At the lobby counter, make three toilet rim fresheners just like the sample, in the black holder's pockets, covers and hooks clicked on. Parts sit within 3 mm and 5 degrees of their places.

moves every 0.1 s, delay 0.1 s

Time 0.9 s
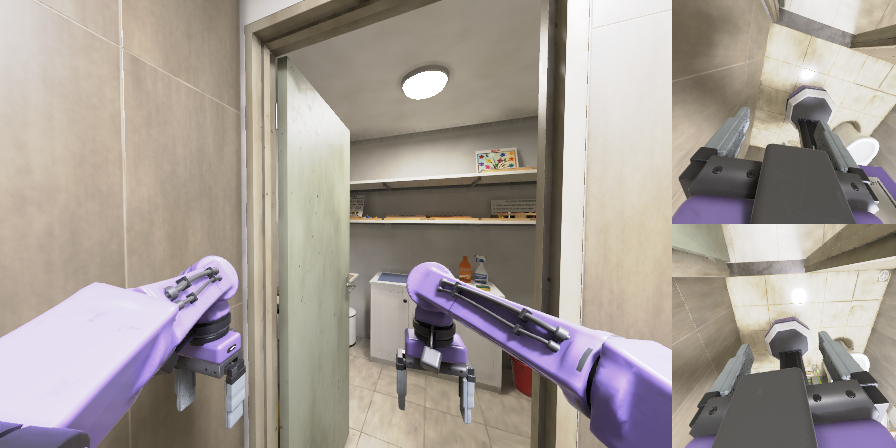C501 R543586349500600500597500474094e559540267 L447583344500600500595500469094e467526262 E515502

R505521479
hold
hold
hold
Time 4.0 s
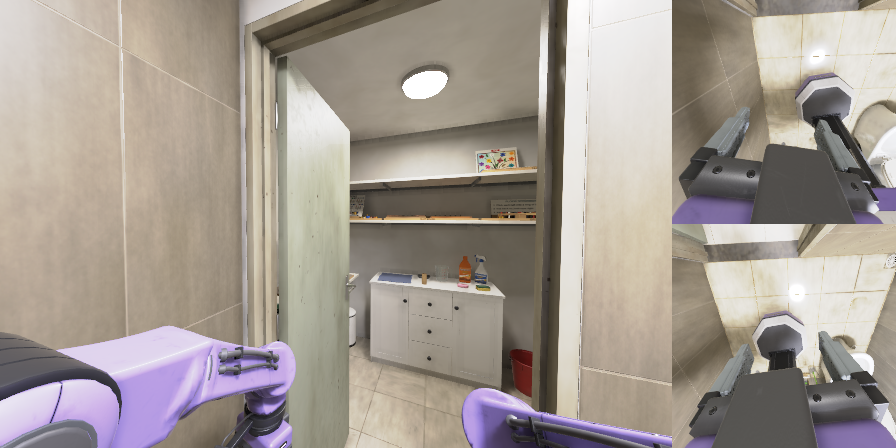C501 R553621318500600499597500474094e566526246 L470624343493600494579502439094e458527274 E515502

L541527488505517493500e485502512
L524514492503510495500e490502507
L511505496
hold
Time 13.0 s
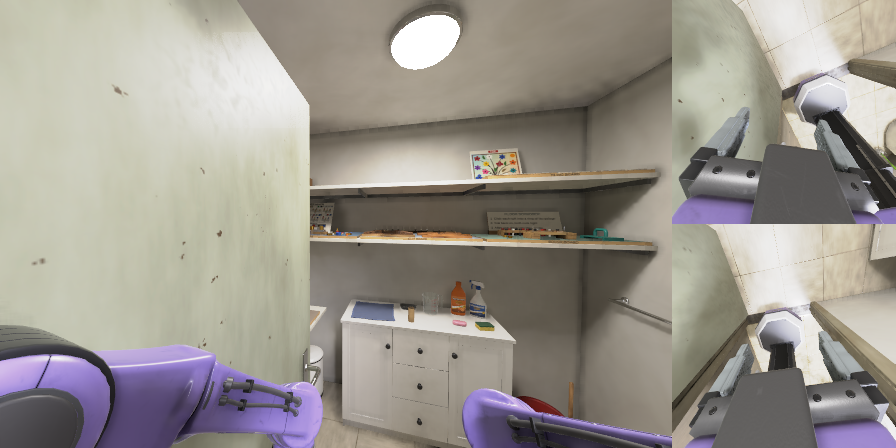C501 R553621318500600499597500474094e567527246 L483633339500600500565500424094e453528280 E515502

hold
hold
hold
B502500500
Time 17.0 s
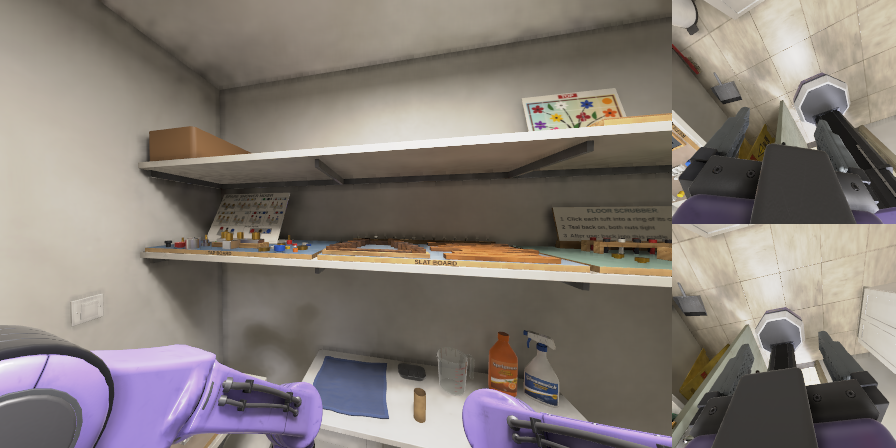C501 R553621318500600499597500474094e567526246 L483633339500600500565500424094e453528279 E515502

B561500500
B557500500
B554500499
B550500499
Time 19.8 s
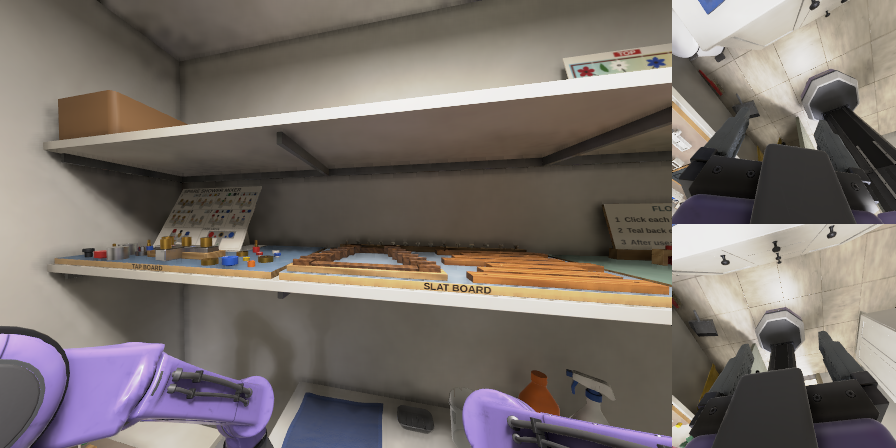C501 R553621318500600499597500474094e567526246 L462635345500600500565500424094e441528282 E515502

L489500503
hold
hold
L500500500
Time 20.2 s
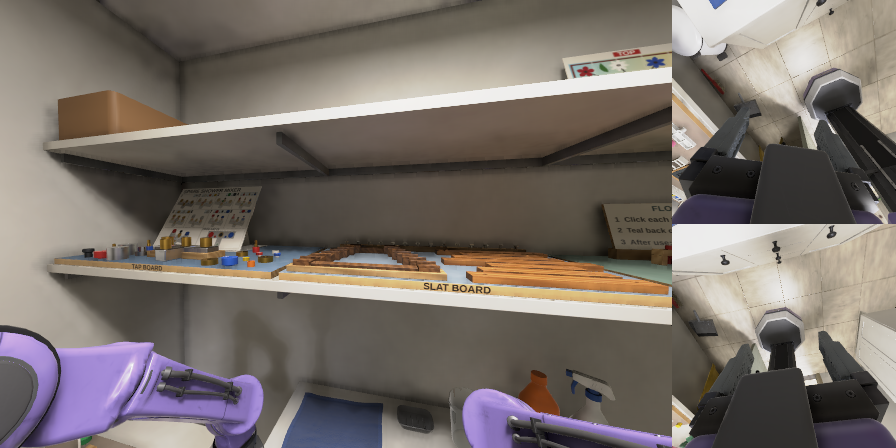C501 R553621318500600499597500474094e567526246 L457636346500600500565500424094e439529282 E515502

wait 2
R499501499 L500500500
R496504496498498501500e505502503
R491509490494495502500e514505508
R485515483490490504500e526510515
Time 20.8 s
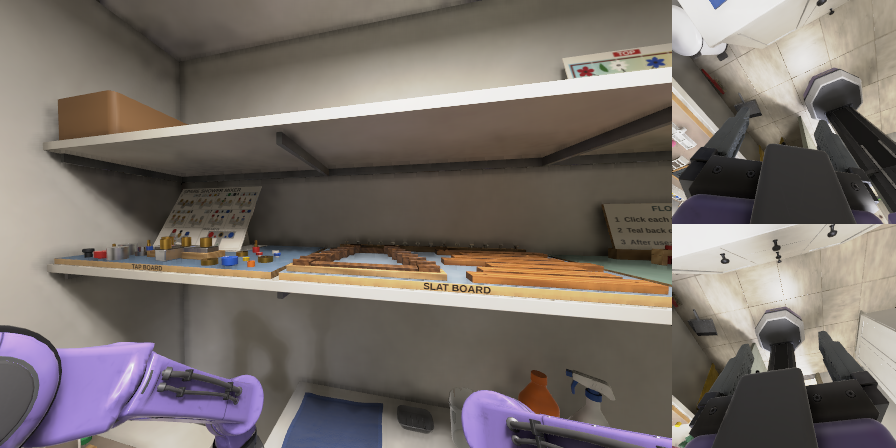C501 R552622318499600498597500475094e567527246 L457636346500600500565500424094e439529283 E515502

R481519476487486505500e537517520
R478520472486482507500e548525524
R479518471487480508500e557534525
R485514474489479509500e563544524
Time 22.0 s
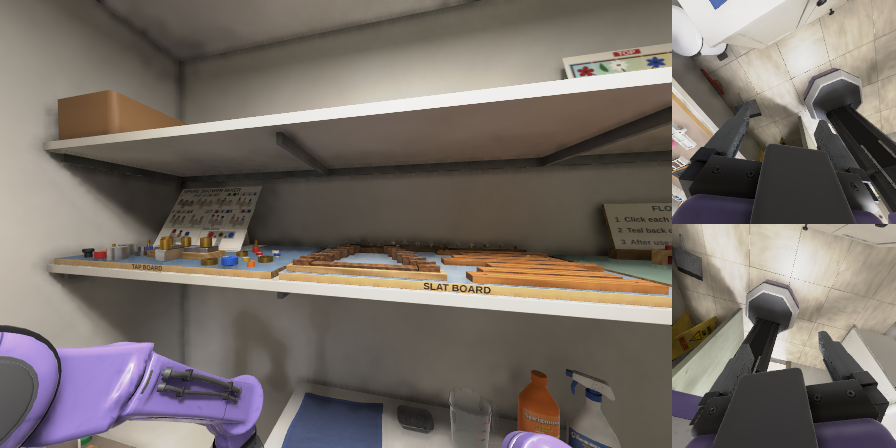C501 R560633309487598486598515514094e620572254 L457636346500600500565500424094e439529282 E515502

R571508507509515490500e523537465
R562507503507513491500e516526469
R548504500505511492500e511518475
R530503499503507494500e506511485
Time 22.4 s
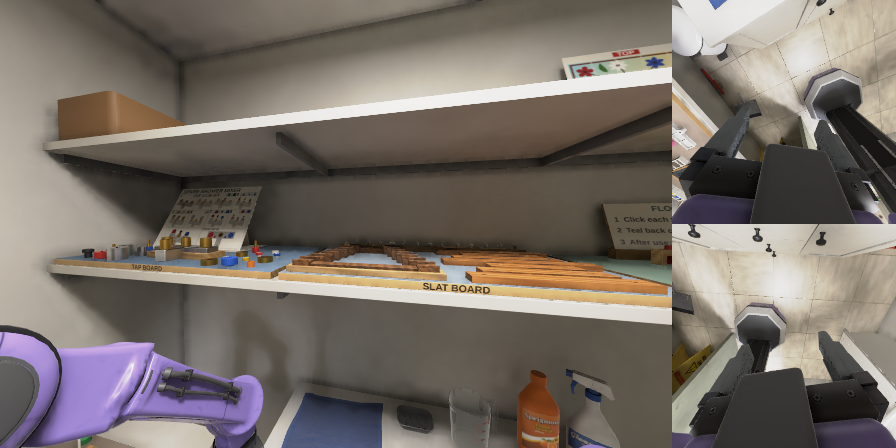C501 R584635311496600498600504499094e629586242 L456636346500600500565500424094e438529283 E515502

R514501499
hold
hold
hold
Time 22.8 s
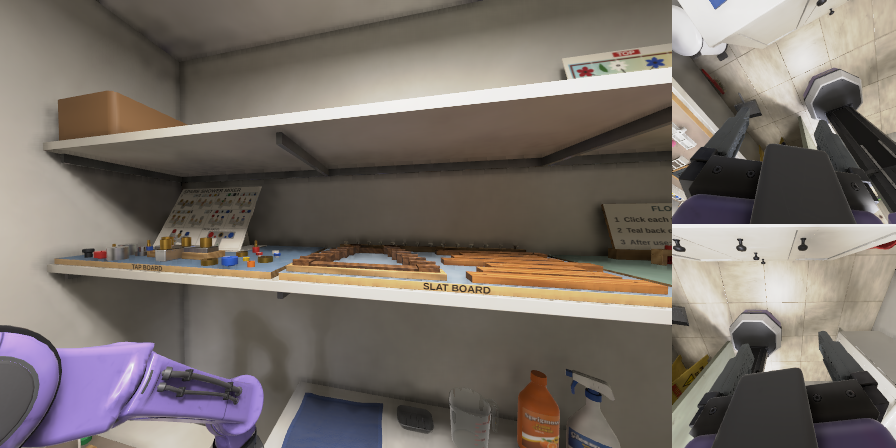C501 R590636311500600500600500494094e631589238 L457636346500600500565500424094e439529283 E515502

hold
E500502
E498517
E495544
E491579
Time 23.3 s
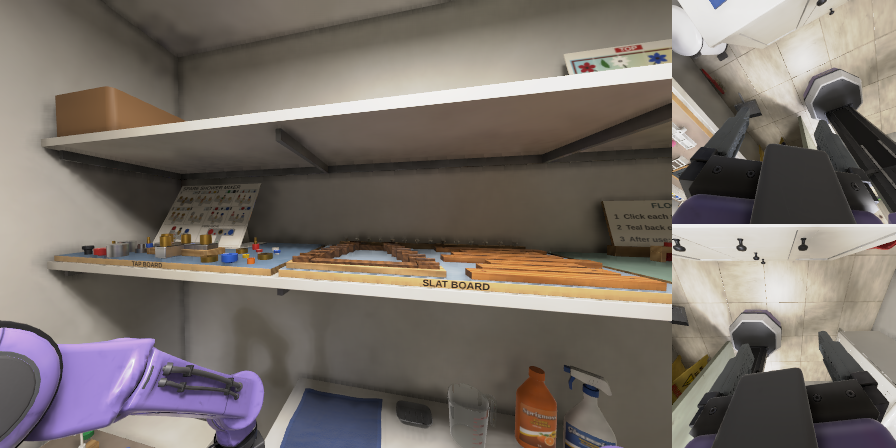C502 R589636311500600500600500494094e631588239 L456636346500600500566500424094e439529282 E515502

E488612
E485636
E484645
E485640
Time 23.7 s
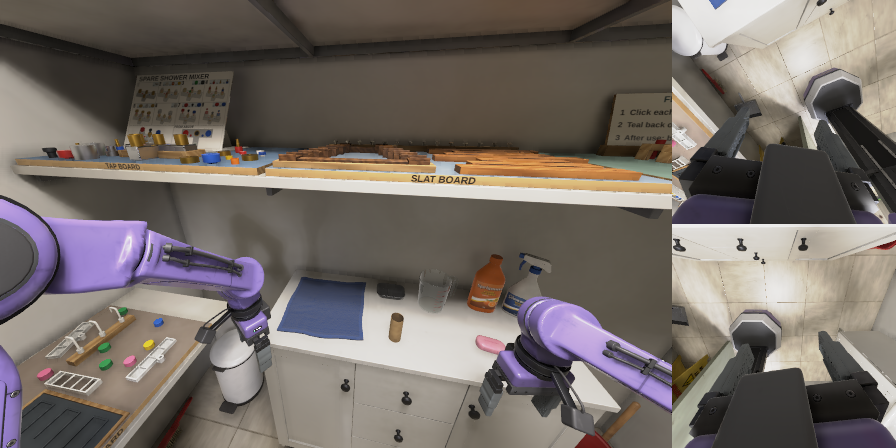C528 R585626315500600500600500499094e630578245 L450626343500600500569500428094e436518279 E512528

E487620
E491588
hold
hold
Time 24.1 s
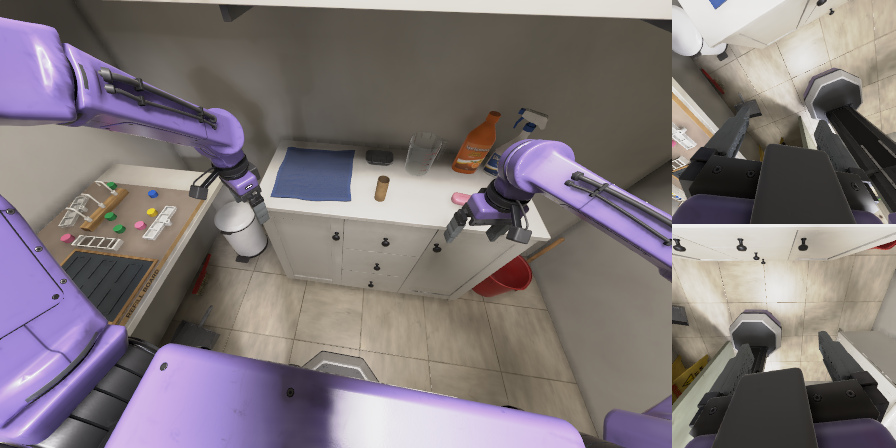C556 R580616324500600500600500505094e629569256 L445616345500600500573500432094e433509280 E509556

hold
hold
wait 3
B501500501
B503500505
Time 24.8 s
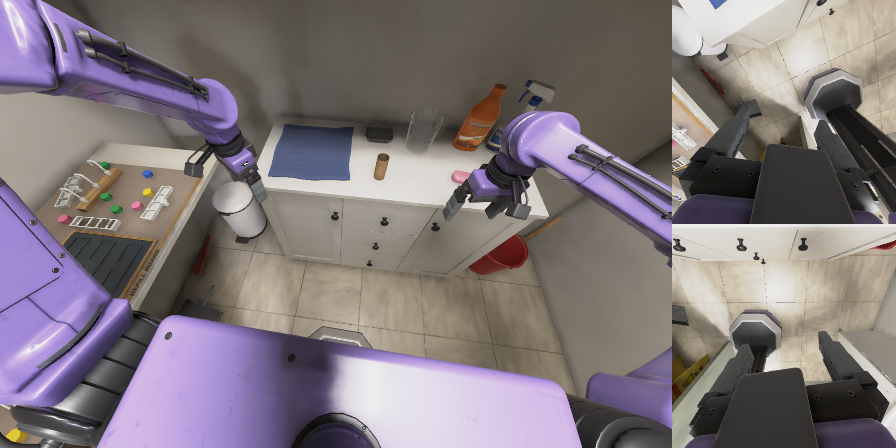C559 R580615325500600500600500505094e629568258 L444615346500600500573500432094e433508280 E509559

B506500512
B510500520
B514500527
L499501501 B518501533
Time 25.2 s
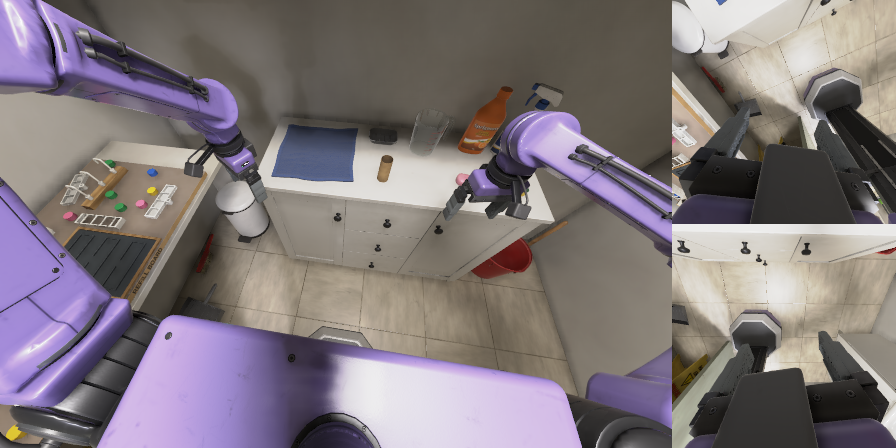C558 R580615325500600500600500505094e628568260 L444615346500600500573501432094e433508281 E509559

B522501540
R499500501 B525501546
L499500501 B528501552
L499500500 B532502559
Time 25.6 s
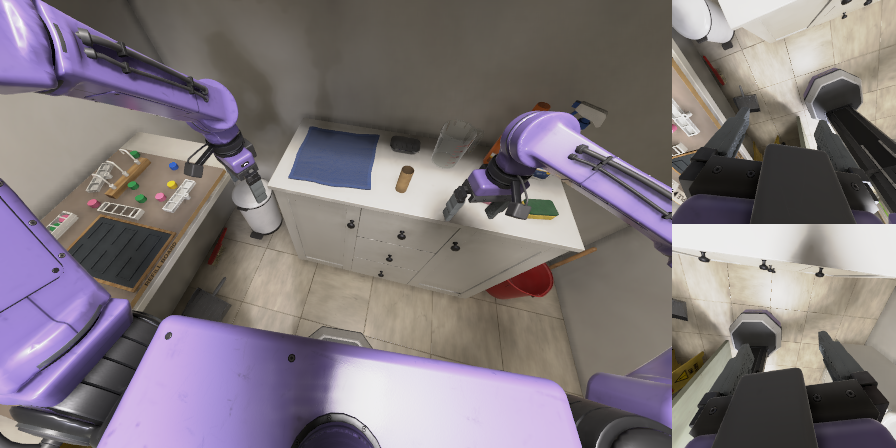C558 R580615325500600500600500505094e629568258 L444615346500600500573501432094e433508281 E509559

R499500501 L498500500 B535502564
B538502568
B540503572
B542503578
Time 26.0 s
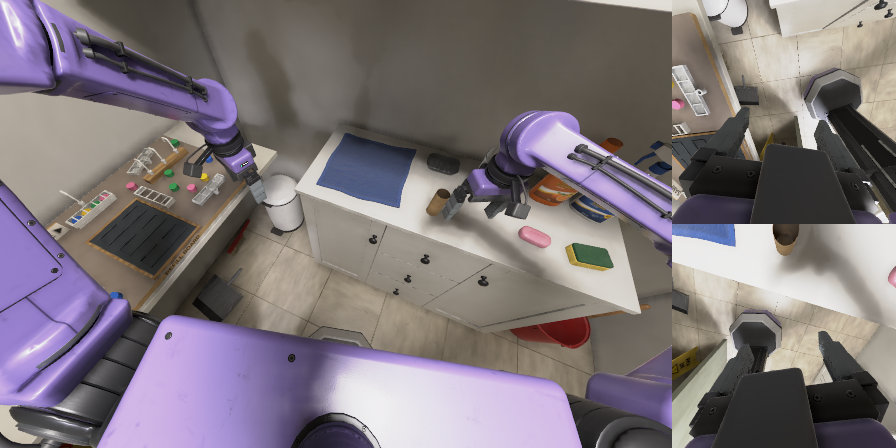C559 R580615325500600500600500505094e629568258 L444615345500600500573500432094e433508280 E509559

B543503581
B545504583
R499499500 B547504587
B549504588
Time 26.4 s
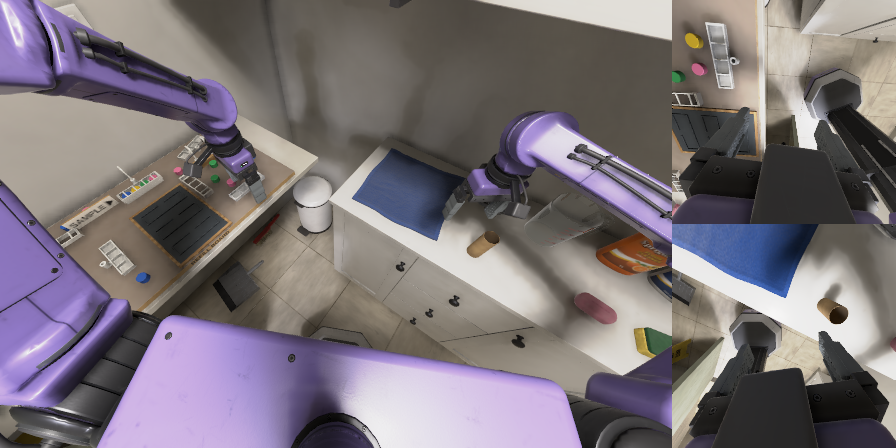C558 R580615325500600500600500505094e628568258 L443615345500600500573500432094e433508280 E509559

B549504588
L499500500 B549505591
R498500500 B549505591
B549505589
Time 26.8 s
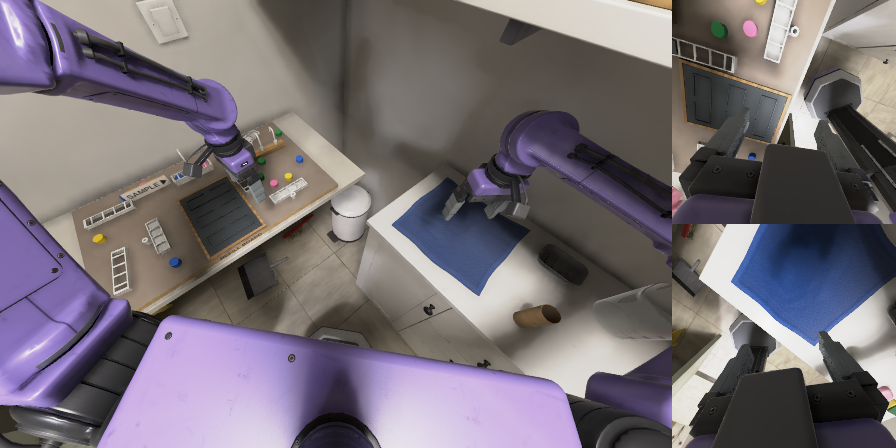C559 R580615325500600500600500505094e627568265 L443615345500600500573500432094e431508280 E509559

B549504587
B548504586
B547504585
R500499499 B545504584
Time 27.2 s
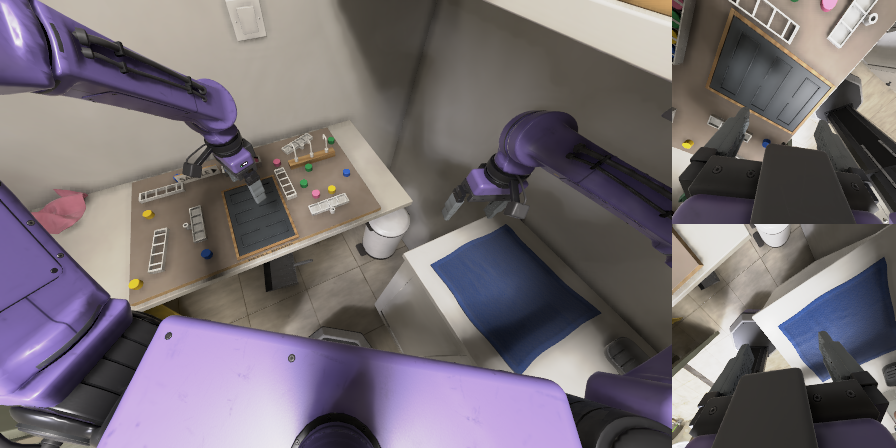C559 R579615325500600500600500505094e628568258 L443615345500600500573500432094e433508280 E509559

B544504580
B542504575
B539503571
B536503566
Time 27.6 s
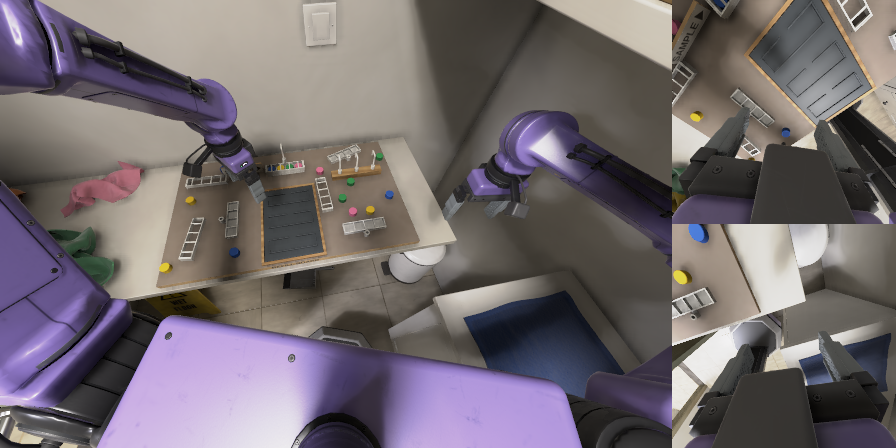C559 R580615325500600500600500505094e629568258 L443615345500600500573500432094e433508280 E509559

B534503561
B531503557
L500500500 B528502549
R500500499 B524502542
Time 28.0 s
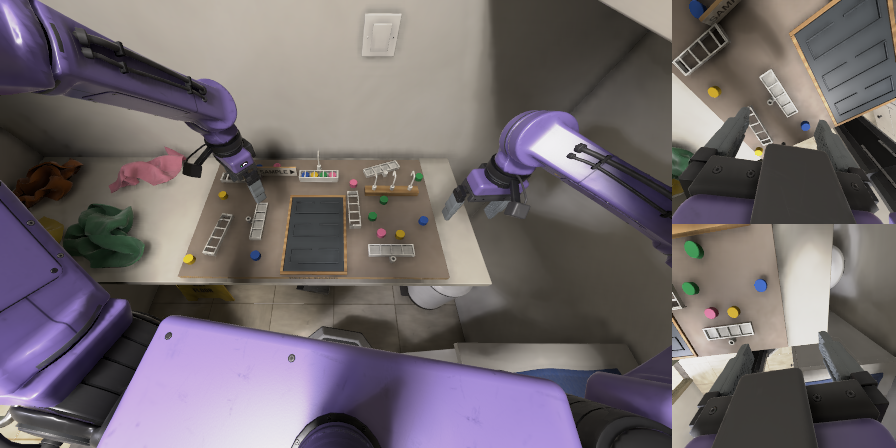C559 R579615325500600500600500505094e629568258 L443615345500600500573500432094e433508280 E509559

B521502535
L501499499500500500500 B517502530
R501499498 B513501523
B509501516
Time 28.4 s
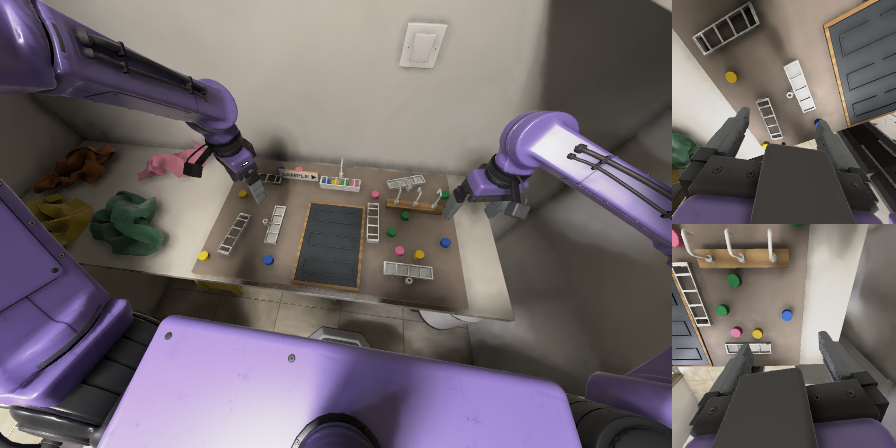C559 R580615325500600499600500505094e629568258 L444615345500600500573500432094e433508280 E509559

R501499498 L501499499 B506501511
hold
hold
hold
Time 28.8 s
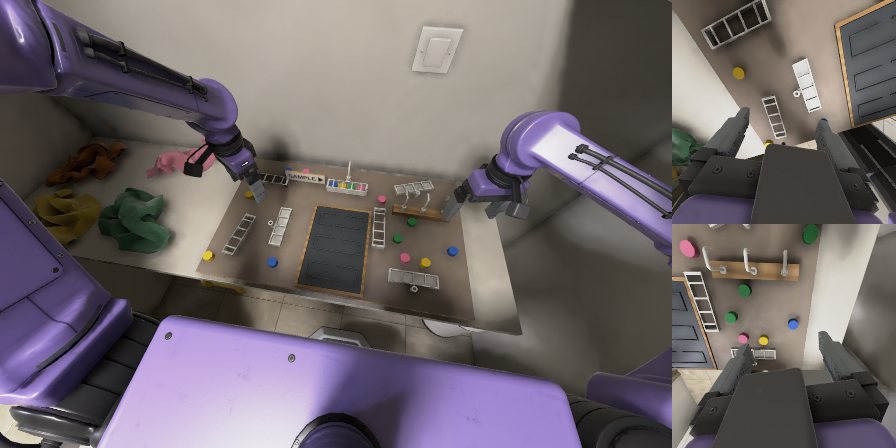C559 R580615325500600500600500505094e629568257 L444615345500600500573500432094e433508280 E509559

L500500499
hold
hold
hold
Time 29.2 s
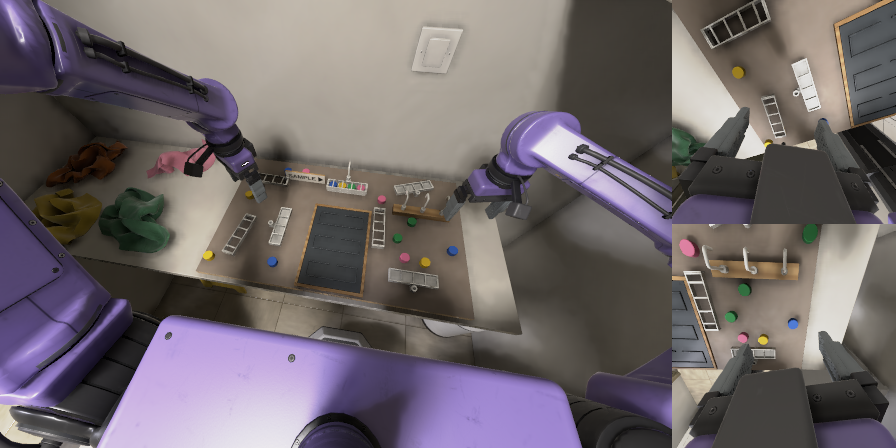C558 R580615325500600500600500505094e629568258 L444615346500600500573500432094e433508281 E509559

hold
hold
R499494509500507500460 L507498500500492500460 B500500500
R498489519500515500460 L514498500500483500460
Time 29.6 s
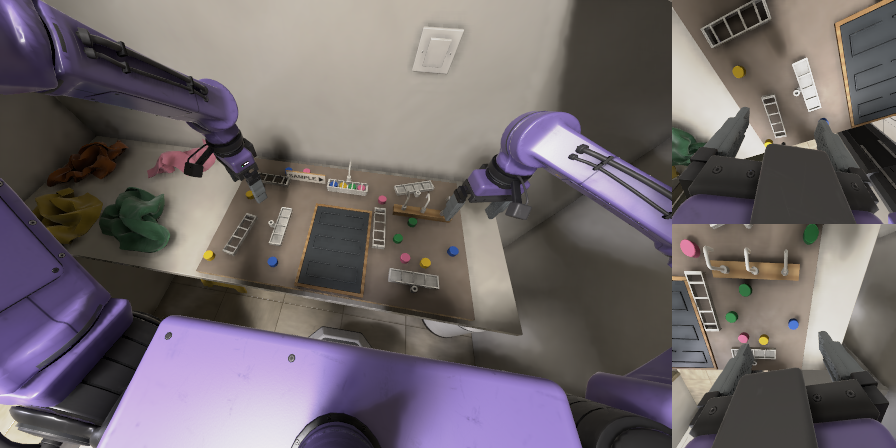C558 R580615325500600500600500505094e629568258 L444615345500600500573500432089e433508280 E509559

R497489533500525500462 L522504501500474500478
R496495542500533500500 L526515501500470500500
R495499551500539500500e477493537 L525537501500472500500
R494501556501543500500e472493540 L521555501500477500500
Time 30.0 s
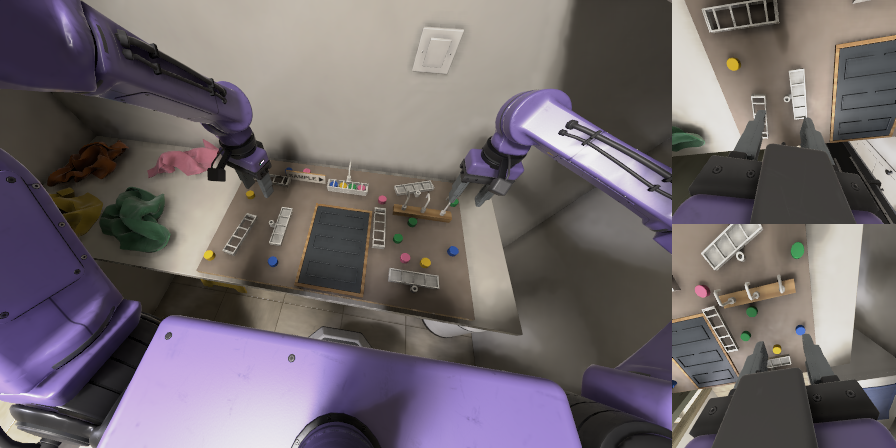C558 R579612336500600499597500475051e625565265 L451617346500600500590500457051e441508282 E509559

R494507557501544500500e469496540 L515562500500482499500
R494516555501542500500e468499537 L511557500500486499500
R495530549501539499500e469507533 L508544500500489499500
R495543544501535499500e469517531 L507532499500492500500
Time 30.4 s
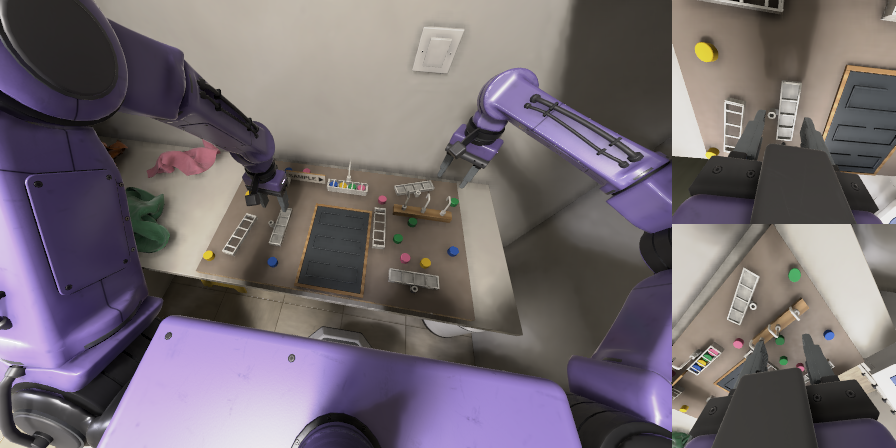C559 R577615355500600499573500431051e615563278 L457637346500600500597500477051e449516292 E509559

R496552542501533499500 L505520500
R496555540501531500500 L503511500501497500500
R497551537501529500500 L501505500
R496543531502525500500
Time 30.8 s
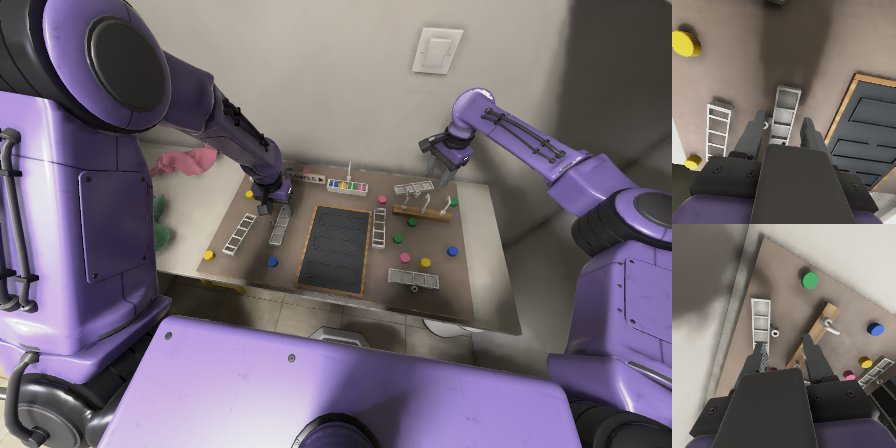C559 R575632369500600499541499409051e603569289 L458645346500600500599500483051e452521297 E509559

R498533524502519499500
R498524517502513499500
R500515511501508500500
R499509507501505500500 L500500500
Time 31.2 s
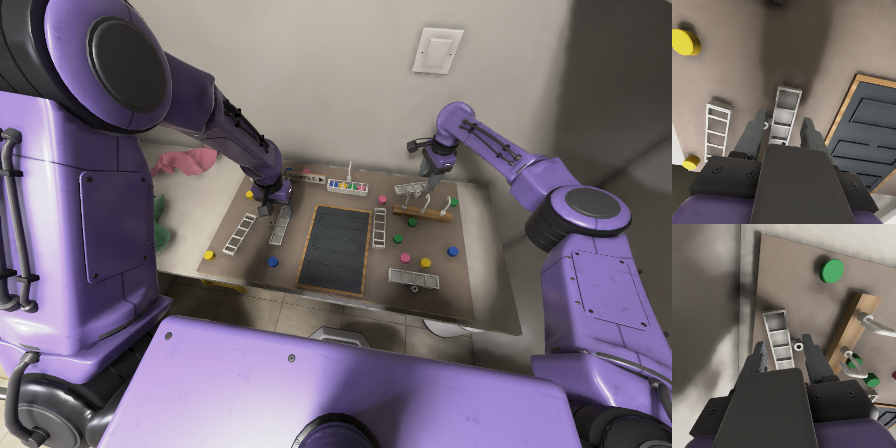C559 R575643377500600500520500402051e591575296 L458645346500600500599500483051e453521297 E509559

hold
hold
hold
R501500500500500500500
R501500500
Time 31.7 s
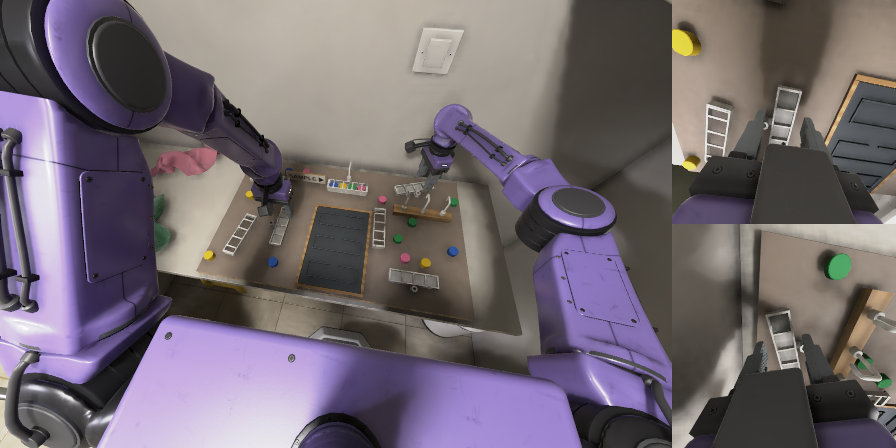C559 R574645379500600500517500401051e588576297 L458645346500600500599500483051e453521298 E509559

hold
hold
R500509501500499500500 L501509500
R501517501500498500500 L501517500
